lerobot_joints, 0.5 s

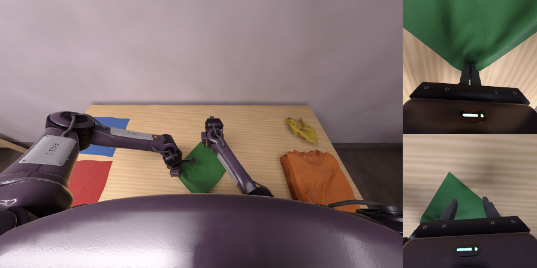R joints 12 -6 -26 76 24 -87 -3, 492 -55 877, 3 0 -100, 8 -100 0, 60. L joints 68 29 -122 94 -48 -22 62, 352 129 823, 1 0 -100, -100 0 -1, 3. Torso joints 897. Base. Head 0 58. Camera 125 1 1593, 53 0 -85, 0 -100 0
{"right_j1.pos": 12.3, "right_j2.pos": -6.1, "right_j3.pos": -25.7, "right_j4.pos": 75.8, "right_j5.pos": 24.5, "right_j6.pos": -87.3, "right_j7.pos": -2.7, "right_grip.pos": 54, "left_j1.pos": 68.2, "left_j2.pos": 28.7, "left_j3.pos": -121.9, "left_j4.pos": 93.8, "left_j5.pos": -47.9, "left_j6.pos": -21.9, "left_j7.pos": 62.3, "left_grip.pos": 3, "t1.pos": 896.9, "forward.pos": 0.0, "left.pos": 0.0, "turn_left.pos": 0.0, "pan.pos": 0.0, "tilt.pos": 58.1}

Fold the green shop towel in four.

{"right_j1.pos": 12.2, "right_j2.pos": -6.1, "right_j3.pos": -25.5, "right_j4.pos": 75.7, "right_j5.pos": 24.4, "right_j6.pos": -87.2, "right_j7.pos": -2.8, "right_grip.pos": 54, "left_j1.pos": 67.1, "left_j2.pos": 23.7, "left_j3.pos": -121.1, "left_j4.pos": 92.9, "left_j5.pos": -49.8, "left_j6.pos": -23.1, "left_j7.pos": 66.7, "left_grip.pos": 5, "t1.pos": 897.7, "forward.pos": 9.9, "left.pos": 30.4, "turn_left.pos": 0.0, "pan.pos": 0.0, "tilt.pos": 58.1}
